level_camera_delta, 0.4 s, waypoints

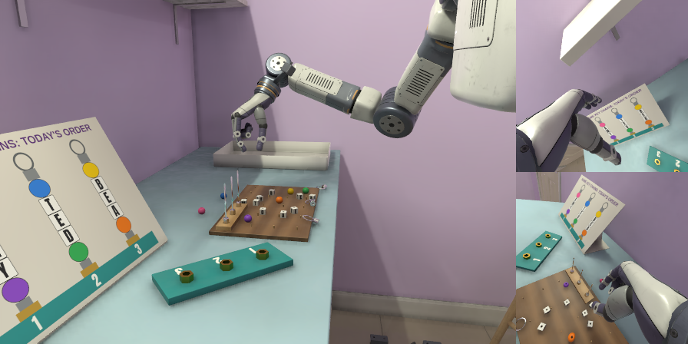R -21 196 986, 9 96 -28, -94 -1 -33, 14, tips 15 26 124, 15 67 126, 6 44 74, -10 40 66, -22 39 59. L -215 -131 643, 0 100 0, 98 0 -21, 96, tips 15 12 123, 21 -106 124, 4 -106 125, -13 -107 122, -28 -104 102. Camera 364, 0 26 97, 100 2 0

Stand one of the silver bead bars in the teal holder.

R462602478494505497501t500501500i500499500m500500500r500500500l501500500 L500500500
